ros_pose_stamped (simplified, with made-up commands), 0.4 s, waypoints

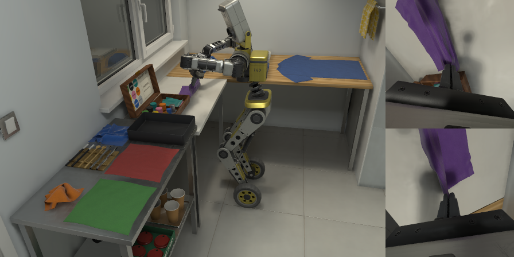R 398 -230 103, 36 0 -93, 93 0 36, 2. L 398 -16 103, 35 1 -94, -76 59 -28, 2. Base. Camera -233 2149 959, 25 -84 -48, -96 -26 -5
right_pose: {position: {x: 0.3982, y: -0.2300, z: 0.1025}, orientation: {x: 0.695, y: 0.696, z: 0.128, w: 0.130}}
right_gripper: {position: 0.0021}
left_pose: {position: {x: 0.3977, y: -0.0162, z: 0.1026}, orientation: {x: -0.449, y: 0.876, z: -0.079, w: 0.161}}
left_gripper: {position: 0.0019}
base: {forward: 0.0000, left: 0.0000, turn_left: 0.000}

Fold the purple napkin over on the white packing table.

right_pose: {position: {x: 0.3558, y: -0.2302, z: 0.0660}, orientation: {x: 0.699, y: 0.695, z: 0.118, w: 0.121}}
right_gripper: {position: 0.0028}
left_pose: {position: {x: 0.3543, y: -0.0156, z: 0.0670}, orientation: {x: -0.450, y: 0.877, z: -0.074, w: 0.150}}
base: {forward: -0.0002, left: 0.0000, turn_left: 0.000}
